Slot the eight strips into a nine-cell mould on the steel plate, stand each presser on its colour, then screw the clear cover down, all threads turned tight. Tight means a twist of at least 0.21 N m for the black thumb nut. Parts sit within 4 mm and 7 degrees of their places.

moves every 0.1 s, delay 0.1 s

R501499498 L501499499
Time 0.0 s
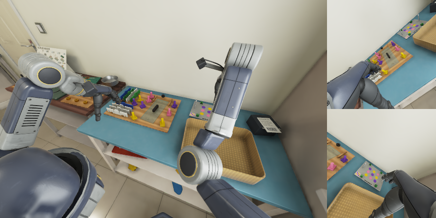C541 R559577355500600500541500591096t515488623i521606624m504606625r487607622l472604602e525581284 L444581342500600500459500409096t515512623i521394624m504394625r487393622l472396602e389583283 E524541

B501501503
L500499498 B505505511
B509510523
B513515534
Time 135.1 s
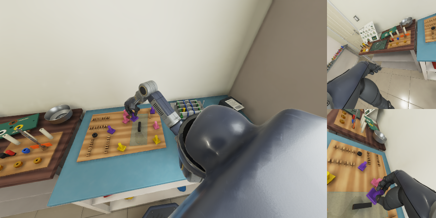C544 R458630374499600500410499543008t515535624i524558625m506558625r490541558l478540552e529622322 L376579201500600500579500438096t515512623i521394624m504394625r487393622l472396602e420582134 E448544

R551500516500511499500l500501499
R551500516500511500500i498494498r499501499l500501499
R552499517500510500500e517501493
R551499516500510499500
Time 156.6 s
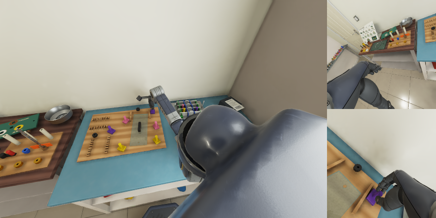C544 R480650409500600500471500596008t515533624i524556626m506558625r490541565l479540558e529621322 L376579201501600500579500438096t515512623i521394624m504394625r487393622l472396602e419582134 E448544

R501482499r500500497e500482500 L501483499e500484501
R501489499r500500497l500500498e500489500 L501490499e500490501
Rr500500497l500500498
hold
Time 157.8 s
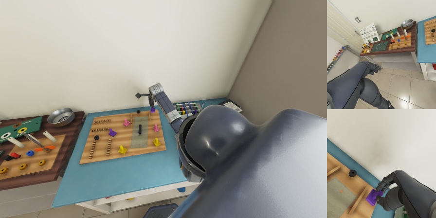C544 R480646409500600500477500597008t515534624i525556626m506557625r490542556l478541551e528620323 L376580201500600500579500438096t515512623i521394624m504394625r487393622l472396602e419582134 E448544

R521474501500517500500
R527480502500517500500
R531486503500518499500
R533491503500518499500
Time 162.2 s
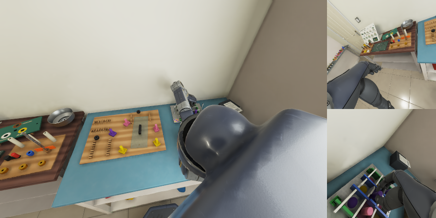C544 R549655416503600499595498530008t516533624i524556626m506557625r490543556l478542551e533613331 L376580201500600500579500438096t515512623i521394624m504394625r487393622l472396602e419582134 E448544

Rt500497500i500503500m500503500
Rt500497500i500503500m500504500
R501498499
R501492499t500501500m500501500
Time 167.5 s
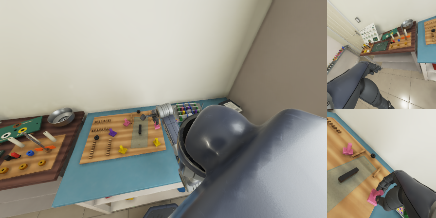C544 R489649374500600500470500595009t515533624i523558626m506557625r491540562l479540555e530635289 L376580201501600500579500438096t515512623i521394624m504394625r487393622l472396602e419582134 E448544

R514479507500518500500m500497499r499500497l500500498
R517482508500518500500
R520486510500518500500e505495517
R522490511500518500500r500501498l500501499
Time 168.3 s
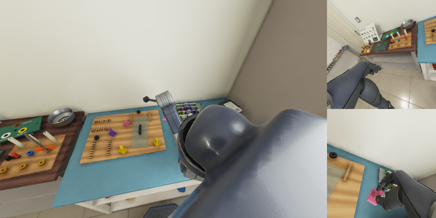C544 R505638383500600500524500597009t515533624i523557625m506557625r490541557l478541552e532632302 L376580201501600500579500438096t515512623i521394624m504394625r487393622l472396602e419582134 E448544

R524499512500518499500
R524499512500518499500
R524500512500518500500
R524500512501518500500
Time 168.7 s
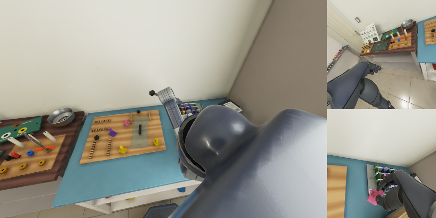C544 R516637388501600499550500586009t515533624i523557625m506557625r490543556l478542551e532630307 L376580201501600500579500438096t515512623i521394624m504394625r487393622l472396602e419582134 E448544

R524500511501517500500
R523500511500517500500e504492514
R523499512500518500500
R524499512500518499500
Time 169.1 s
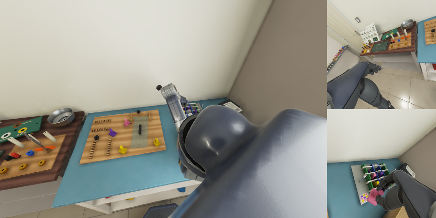C544 R526638394500600500572500570009t515533624i523557625m506557625r490543556l478542551e533627312 L376580201501600500579500438096t515512623i521394624m504394625r487393622l472396602e419582134 E448544

R524500512500518499500
R524500512500518500500
R523500512500517500500
R523501511500517500500
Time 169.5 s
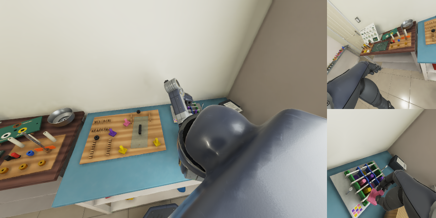C544 R536638399500600499588500547009t515533624i523557625m506557625r490543556l478542551e533623319 L376580201500600500579500438096t515512623i521394624m504394625r487393622l472396602e419582134 E448544

R524503511500518500500
R523505511501518500500
R521508511501517500500t500507498
R519511510500514499500
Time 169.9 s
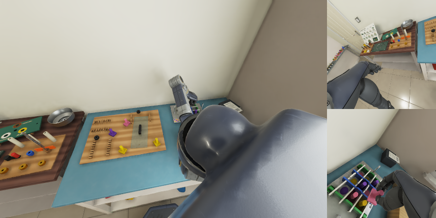C544 R546640404500600499598500522009t515533624i523557625m506557625r490543556l478542551e533618326 L376580201500600500579500438096t515512623i521394624m504394625r487393622l472396602e419582134 E448544

R512512506500508499500
R505512502
R502507499
hold
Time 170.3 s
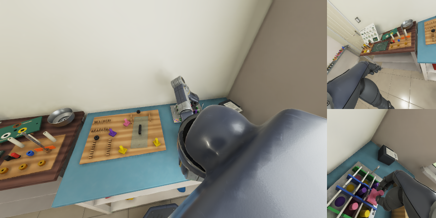C544 R550645407501600499599499512009t514533624i523557625m506557625r490543556l478542551e533615329 L376580201500600500579500438096t515512623i521394624m504394625r487393622l472396602e419582134 E448544

R501499499
hold
hold
R500501499502500499500
R500502498504500498500
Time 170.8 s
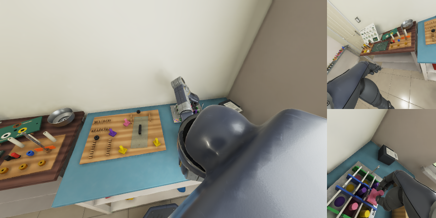C544 R551645407501600499599499512009t514533624i523557625m506557625r490543556l478542551e533615328 L376580201500600500579500438096t515512623i521394624m504394625r487393622l472396602e419582134 E448544

R500503498
R500504499
R500505499
R501506499
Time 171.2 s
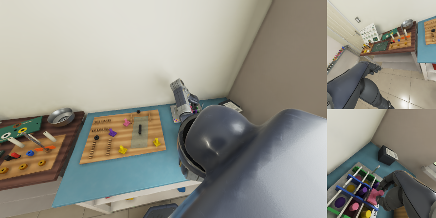C544 R550647407503600503599497512009t514533624i523557625m506557625r490543556l478542551e533617327 L376580201500600500579500438096t515512623i521394624m504394625r487393622l472396602e419582134 E448544

R501507499
R501506499
R500503499
hold
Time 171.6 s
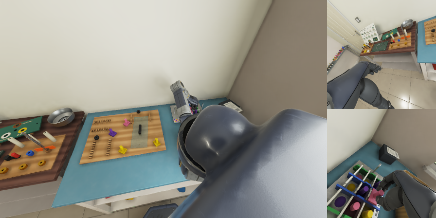C544 R551650406503600503599497512009t514533624i523557625m506557625r490543556l478542551e533618326 L376580201500600500579500438096t515512623i521394624m504394625r487393622l472396602e419582134 E448544

hold
hold
R501501500
R501502500
R501502499
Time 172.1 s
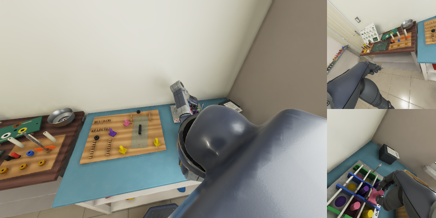C544 R550650406503600503599497512009t514533624i523557625m506557625r490543556l478542551e533618326 L376580201500600500579500438096t515512623i521394624m504394625r487393622l472396602e419582134 E448544

R501502499
hold
hold
hold
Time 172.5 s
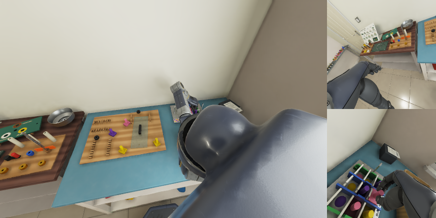C544 R551651406503600503599497512009t514533624i523557625m506557625r490543556l478542551e533618325 L376580201500600500579500438096t515512623i521394624m504394625r487393622l472396602e419582134 E448544

R500506499
R500512499t500505499m500498499
R500512499t500502500i500499500m500499500e502501498
R501509500t500499500i500501500m500501500
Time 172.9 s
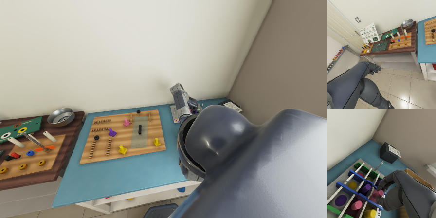C544 R550655406503600503599497512009t514533624i523557625m506557625r490543556l478542551e532619325 L376580201500600500579500438096t515512623i521394624m504394625r487393622l472396602e419582134 E448544

R501505499t500498500i500503500m500502500
Rt500497500i500503500m500503500
Rm500503500
R500498500t501500500i500502500m500503500r500500501l500500501
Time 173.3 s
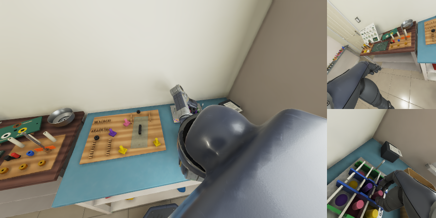C544 R550657406503600503599497512014t514531624i523560625m506559625r490543556l478542551e533619324 L376580201500600500579500438096t515512623i521394624m504394625r487393622l472396602e419582134 E448544

R501492500i500502500m500503500r500498502
R499485499r500499504l501498505
R490479495500496500500r500499504l500499504
R478476492500492500500t500497500i500503500m500503500l500499502
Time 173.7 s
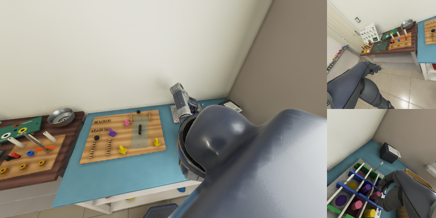C544 R550652406503600503599497512017t515531624i524562625m506563625r490541560l478540554e533618325 L376580201500600500579500438096t515512623i521394624m504394625r487393622l472396602e419582134 E448544

R465482488500488500500i500503500r500500502l501498503
R456490486499485500500r500500502l501499503
R452496484499484500500l501499503
R451499484499484500500r500500502
